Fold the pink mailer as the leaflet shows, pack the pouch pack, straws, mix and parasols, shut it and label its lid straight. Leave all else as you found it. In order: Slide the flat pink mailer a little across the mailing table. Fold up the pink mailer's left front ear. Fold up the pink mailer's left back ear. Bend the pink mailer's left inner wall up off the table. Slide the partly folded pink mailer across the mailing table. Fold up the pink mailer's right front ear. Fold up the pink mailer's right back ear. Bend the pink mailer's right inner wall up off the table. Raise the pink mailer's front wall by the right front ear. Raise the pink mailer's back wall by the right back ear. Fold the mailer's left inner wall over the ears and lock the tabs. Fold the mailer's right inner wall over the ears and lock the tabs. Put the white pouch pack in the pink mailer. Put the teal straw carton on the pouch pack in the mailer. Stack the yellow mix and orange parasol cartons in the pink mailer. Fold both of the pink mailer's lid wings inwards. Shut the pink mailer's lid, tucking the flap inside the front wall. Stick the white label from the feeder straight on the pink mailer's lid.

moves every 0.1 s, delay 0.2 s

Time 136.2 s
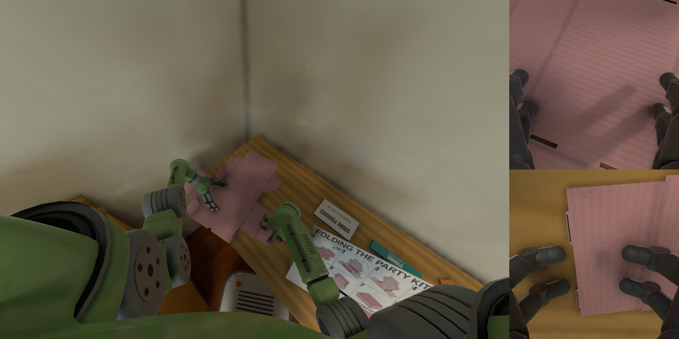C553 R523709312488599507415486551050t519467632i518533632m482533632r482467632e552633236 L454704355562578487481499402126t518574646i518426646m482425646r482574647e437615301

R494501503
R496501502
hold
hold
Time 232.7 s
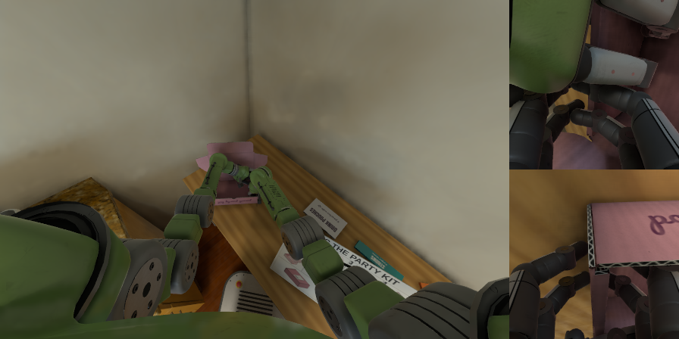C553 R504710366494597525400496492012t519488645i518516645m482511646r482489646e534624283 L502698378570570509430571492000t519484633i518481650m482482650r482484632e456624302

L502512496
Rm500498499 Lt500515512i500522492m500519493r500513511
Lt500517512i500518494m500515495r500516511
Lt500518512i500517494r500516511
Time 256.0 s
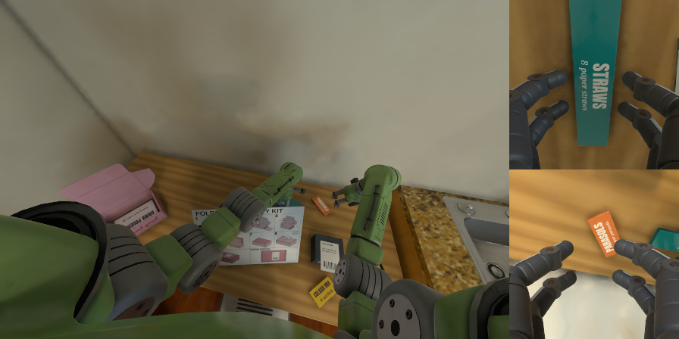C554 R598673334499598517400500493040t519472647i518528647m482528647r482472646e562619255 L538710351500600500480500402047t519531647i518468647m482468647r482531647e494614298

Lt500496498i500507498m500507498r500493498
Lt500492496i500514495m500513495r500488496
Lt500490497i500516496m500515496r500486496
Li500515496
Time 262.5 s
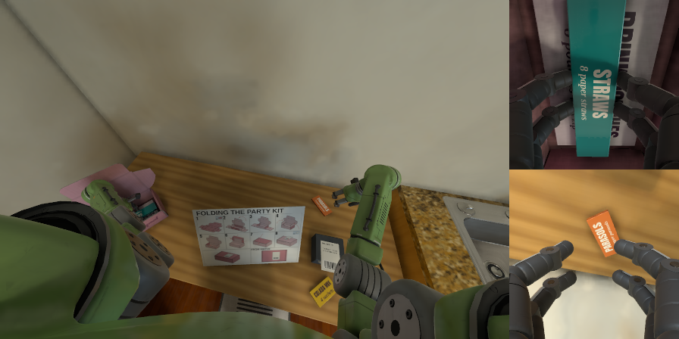C554 R599672334499598517400500493040t519472647i518528647m482528647r482472646e564620255 L351708328500600500563500422039t519528646i518472646m482472646r482528646e409618284

L502498499
hold
hold
R487501504497515501500t500498500i500502500m500502500r500498501 Lt500493498i500511497m500511497r500489497
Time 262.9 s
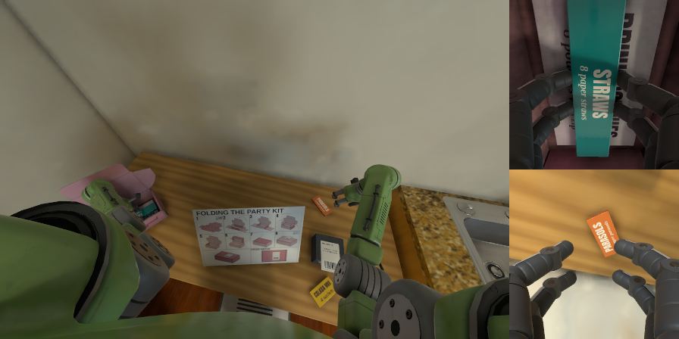C554 R599672334499598517400500493040t519472647i518528647m482528647r482472646e564620255 L351708327500600500563500422039t519528646i518472646m482472646r482528646e410618284

R472503510494531502500t500492500i500508500m500508500r500492501 Lt500497499i500504499m500504499r500496499
R465504513493536503500t500487500i500513500m500513500r500487500 Lt500501500i500499500m500499500r500501500
R463504513493536503500t500483500i500517500m500517500r500483500 Lt500501500i500499500m500499500r500501500
R465504513493537503500t500482500i500518500m500519500r500482500 L501497499t500502500i500498500m500498500r500502500
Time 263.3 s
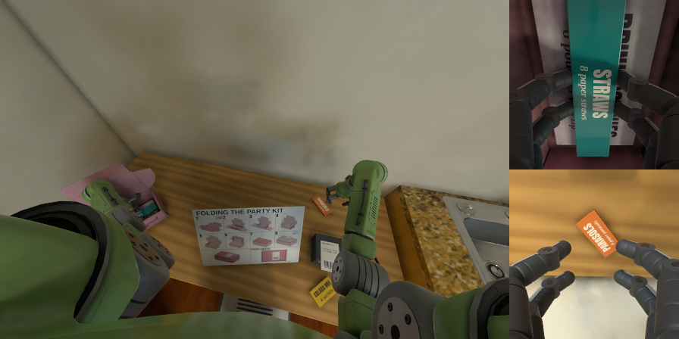C554 R589674338502599510404499529053t519465647i518534647m482534647r482466647e561617259 L351708328500600500563500422041t519529646i518471646m482471646r482529646e409618284

R469503511493535503500t500485500i500516500m500516500r500484500 L501492499t500502500i500498500m500498500r500502500
R482501506496522503500 L501476499t500505500i500495500m500495500r500505500
R495500501m500505499 L501459498t500510500i500490500m500490500r500510500
L503451495t500515500i500485500m500485500r500515500
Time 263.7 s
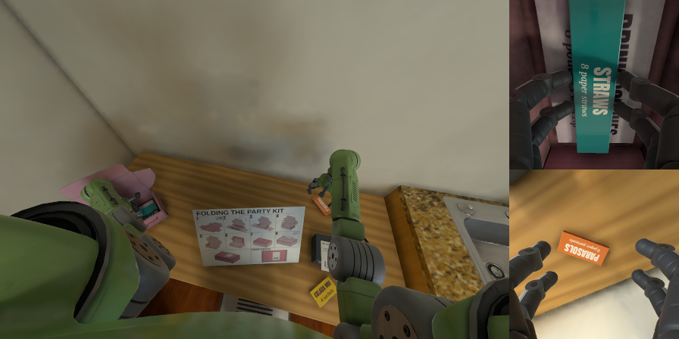C554 R576675342501600500427501568091t519446647i518553647m482553647r482447647e560613266 L352703327500600500563500422047t519532646i518469646m482469646r482531646e411618283

L506451494500501500500t500516500i500483500m500483500r500517500e509491493
L511452497500502500500e511493495
L519458501499505499500i500493500r500507500
L537476506499510499500
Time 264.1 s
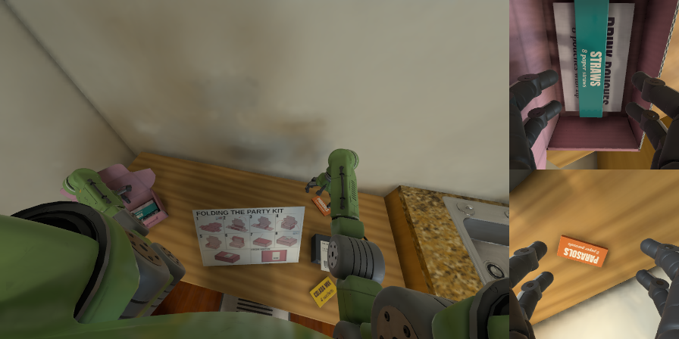C554 R576676342500600500428500569094t519445647i518555647m482555646r482445647e559613267 L354684327499600501562501421081t519549646i518452646m482452647r482548646e416615280

L554494510499515499500
L563502511500518499500
L564503510500518499500
L564504510500518499500
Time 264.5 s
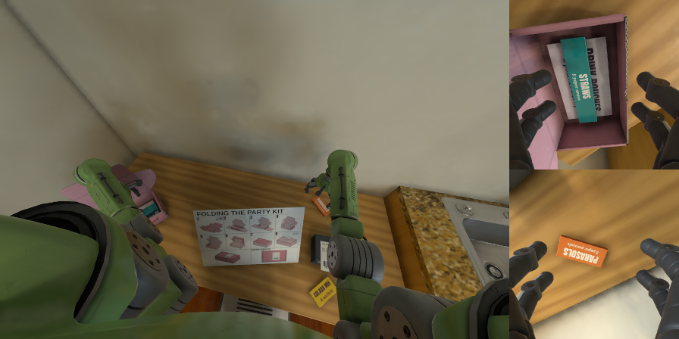C554 R576677342500600500428500569094t519445647i518555647m482555646r482445647e560613266 L374678331499600500545501411085t519550646i518449646m482449646r482551646e429617276

L564505510500518499500
L564505511500517499500
L564505511499516499500
L564505511499516499500
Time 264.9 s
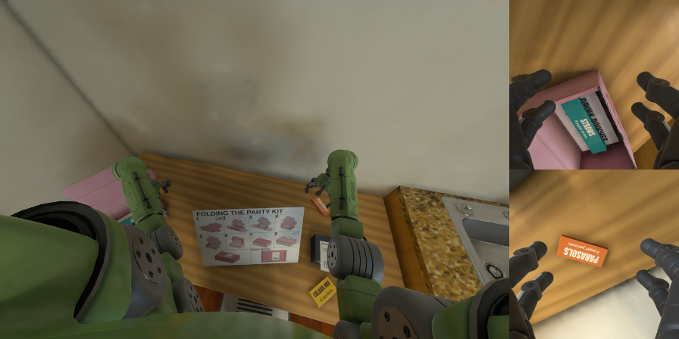C554 R576677342500600500428500569094t519445647i518555647m482555646r482445647e559613267 L400680336499600500521501402085t519550646i518449646m482449646r482551646e442620270

L564505511500516499500
L564504511500515499500
L563504511500515499500
L563505511500516499500e511504503
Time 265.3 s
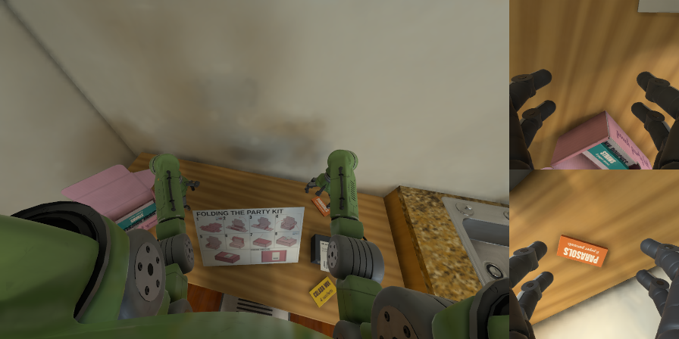C554 R576677342500600500428500569094t519445647i518555647m482555646r482445647e559613266 L428682341499600500498500400085t519550646i518449646m482449646r482551646e450621267

L564505511500516499500e511504506
L564505511500516499500e512502510
L563504511500516498500e513500513
L563504511500516498500
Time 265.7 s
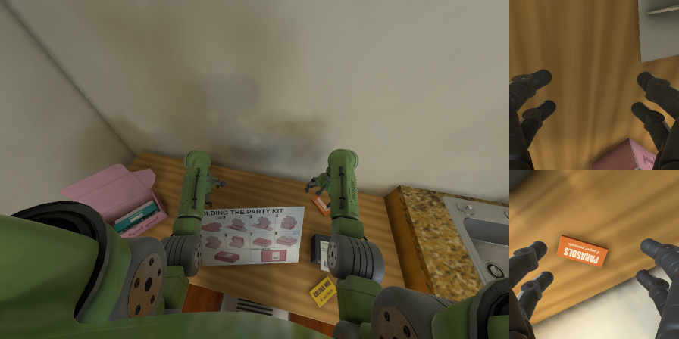C554 R576676342500600500428500569094t519445647i518555647m482555646r482445647e559613266 L455683347498600500474499403085t519550646i518449646m482449646r482551646e455621270

L564504511500516499500
L564505510500516499500
L564504511500517499500
L563504511500518499500
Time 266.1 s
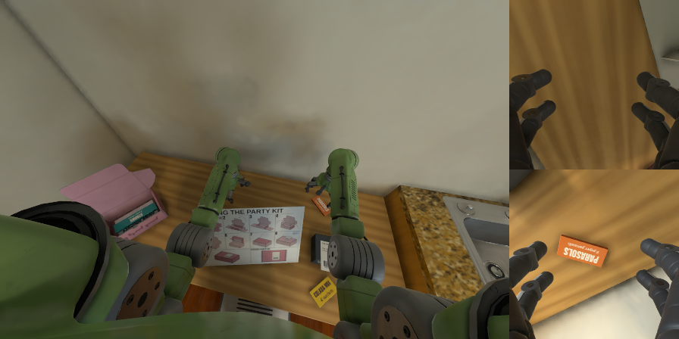C554 R576675342500600500428500569094t519445647i518555647m482555646r482445647e559613266 L482684352499600499452499412085t519550646i518449646m482449646r482551646e462620278

L564504511501518499500
L563504511501518499500
L559503510500517499500
L538502505500511499500
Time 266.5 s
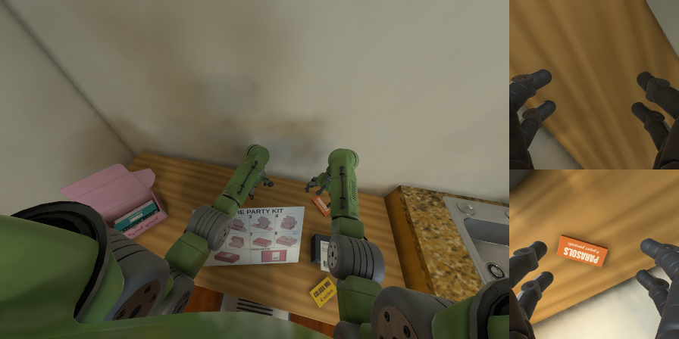C554 R576675342500600500428500569094t519445647i518555647m482555646r482445647e559613266 L509686357499600500431499428085t519550646i518449646m482449646r482551646e474617289

L513500501
hold
hold
hold
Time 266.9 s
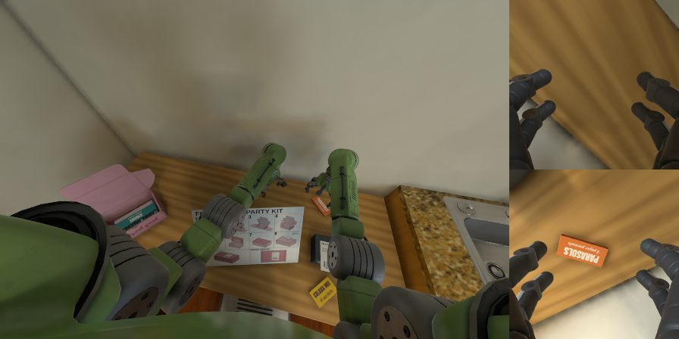C554 R575676342500600500428500569094t519445647i518555647m482555646r482445647e558613266 L518687359499600500424499435085t519550646i518449646m482449646r482551646e479615293

hold
L500500500
L499501500
hold
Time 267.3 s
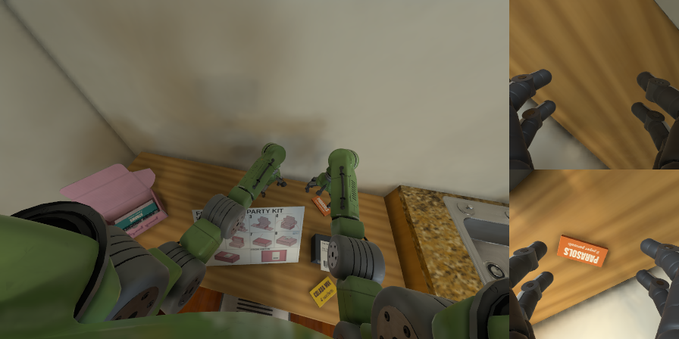C554 R576675342500600500428500569094t519445647i518555647m482555646r482445647e559613266 L518687359500600500424499435085t519550646i518449646m482449646r482551646e480615293

hold
hold
L499499499 B501497497
B502488490
B503475480
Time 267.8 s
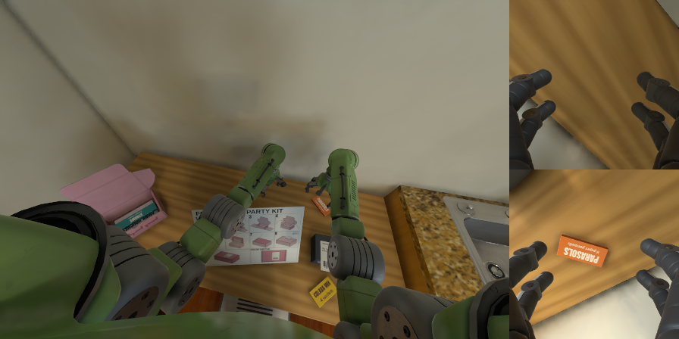C554 R576675342500600500428500569094t519445647i518555647m482555646r482445647e559613266 L518687359500600500424500435085t519550646i518449646m482449646r482551646e480615293

B504462470
B506453463
B506448459
B506448458
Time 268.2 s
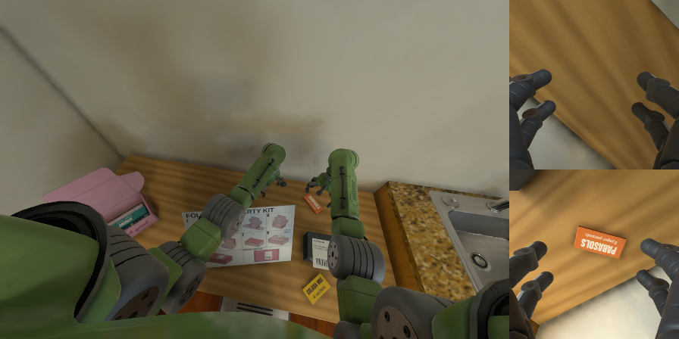C554 R578675342501600500428500569094t519445647i518555647m482555646r482445647e566613265 L520687359500600500424500435085t519550646i518449646m482449646r482551646e487615293

B505451460
B505458466
B504469474
B502482484
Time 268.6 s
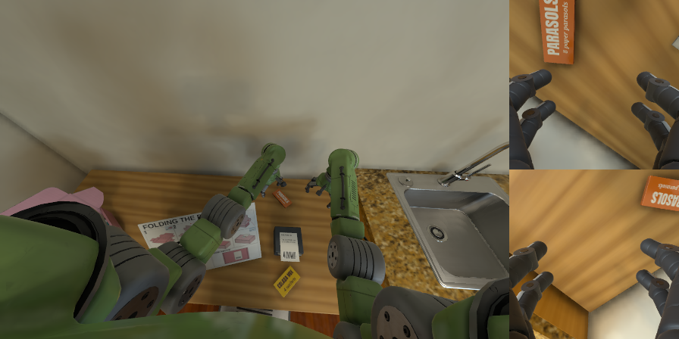C554 R574676341499600500428499569094t519445647i518555647m482555646r482445647e559613265 L517687359499600500424499435085t519550646i518449646m482449646r482551646e480615292

hold
hold
hold
hold
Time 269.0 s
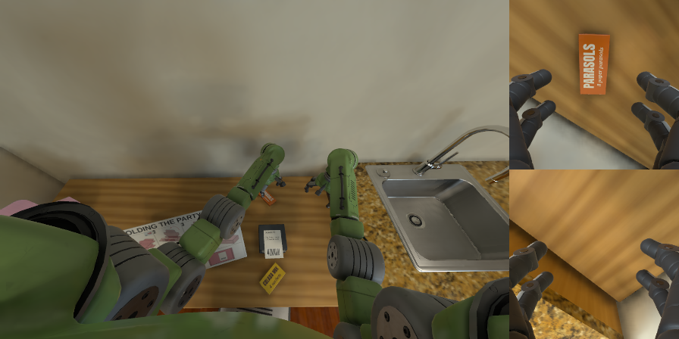C554 R574676342499600500427499569094t519445647i518555647m482555646r482445647e556613266 L516687359499600500424499435085t519550646i518449646m482449646r482551646e477615293

hold
hold
hold
hold
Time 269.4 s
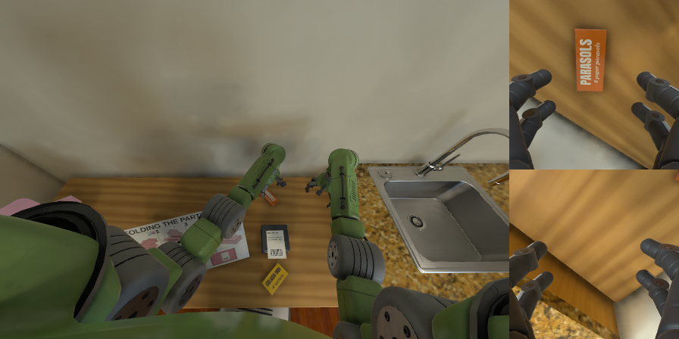C554 R576675342500600500428500569094t519445647i518555647m482555646r482445647e560613266 L518687359500600500424500435085t519550646i518449646m482449646r482551646e480615293

hold
hold
R477499489 L498521501t500494500i500504500m500504500r500496500
R458499479e485506477 L499542502500501499500t500488500i500510500m500510500r500490500e502504505
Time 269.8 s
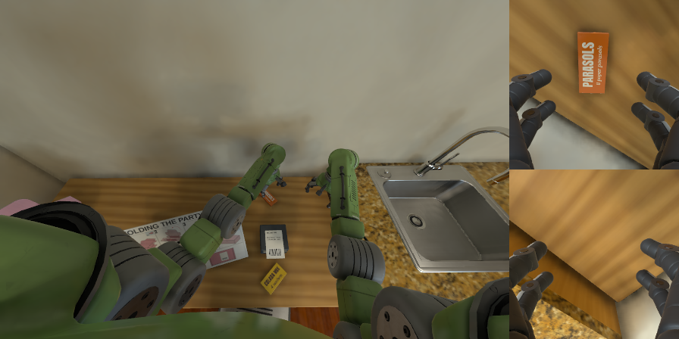C554 R576675342500600500428500569094t519445647i518555647m482555646r482445647e559613266 L518687359499600500424499435085t519550646i518449646m482449646r482551646e479615293

R452500474 L499547501t500487500i500512500m500513500r500488500
R453500472 L499542501t500492500i500512500m500512500r500488500
R455502468 L499533500t500494500i500512500m500512500r500488500
R458503464e496498484 L500521499t500491500i500512500m500512500r500488500e502511503
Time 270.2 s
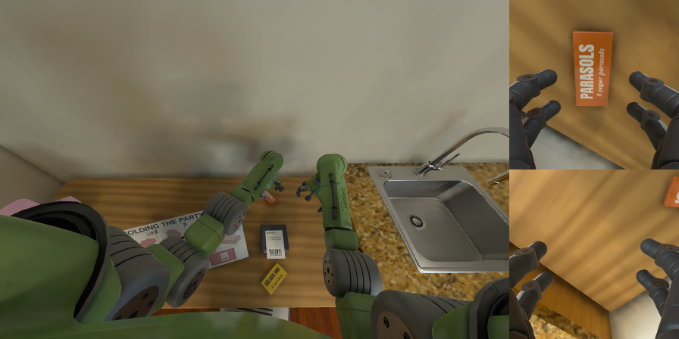C554 R560675333500600500427500569094t519445647i518555647m482555646r482445647e553614254 L518704360500600499424499435064t519539646i518459646m482459646r482541646e482618297

R461503461 L500510499t500489500i500512500m500512500r500488500
R464503457 Lt500489500i500511500m500511500r500489500
R467504455 Lt500499499i500503499m500503499r500496499
R469505454 Lt500495498i500510497m500510497r500490497
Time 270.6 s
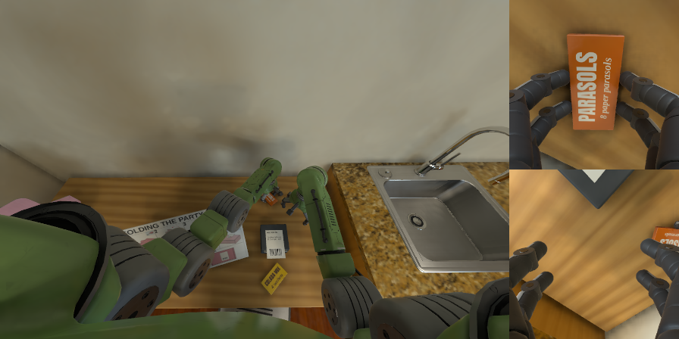C554 R542676318501600501428500569094t519445647i518555647m482555646r482445647e552613238 L518711360500600499424500435046t519531647i518469647m482469647r482531647e482619298

R472505453 Lt500491497i500516495m500516495r500485495
R474505452 Lr500484496
R477505450
R479506448
